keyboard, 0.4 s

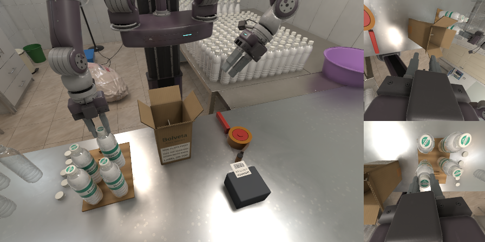R -263 420 378, 6 99 -12, -91 0 -42, 30. L 160 306 550, -61 77 -18, -74 -63 -21, 30. Base. Camera 690, -1 71 71, 100 1 0

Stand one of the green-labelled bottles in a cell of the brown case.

R> d13 r92 w20 e2 j1 x10 L> w1
